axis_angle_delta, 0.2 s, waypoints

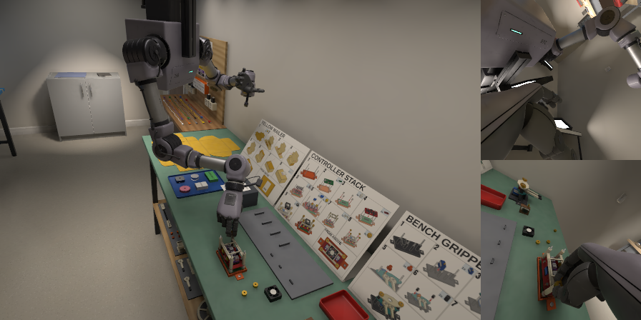R 477 -389 89, 1 1 -100, 15 -99 -1, 7, tips 15 37 124, 21 58 125, 5 58 125, -12 43 56, -28 40 51. L 358 107 477, 74 -64 18, 65 65 -39, 96, tips 15 12 123, 26 -105 124, 5 -106 125, -16 -106 122, -40 -102 103. Base. Camera 694 -1106 727, -26 86 -44, 95 32 7

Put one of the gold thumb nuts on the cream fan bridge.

right position: 0.0 -0.1 0.0; rotation: -0.02 0.03 -1.00 26.8; gripper: 0.0; thumb: 0.0 0.1 0.0; index: 0.0 -0.1 0.0; middle: 0.0 0.0 0.0; ring: 0.0 0.0 0.0; little: 0.0 0.0 0.0
left position: 0.0 0.0 0.0; rotation: 0.20 -0.03 -0.98 0.1; thumb: 0.0 0.0 0.0; index: 0.0 0.0 0.0; middle: 0.0 0.0 0.0
base: 0.0 0.0 0.0
